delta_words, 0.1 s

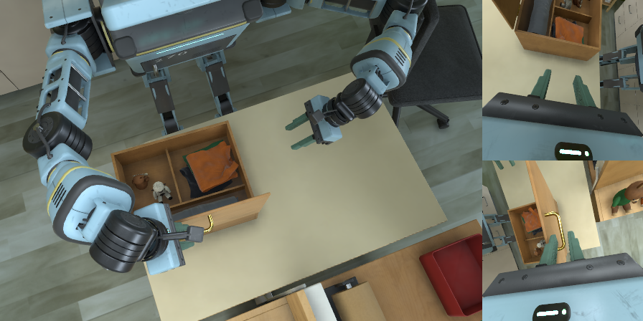R -100 829 143, 33 92 19, 31 8 -95, 21. L 147 1028 437, -65 75 -13, -24 -4 97, 44. Base. Camera 2017, 1 94 34, 100 -1 0

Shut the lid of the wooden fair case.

R right 6 down 15 away 3 L right 0 B500500500
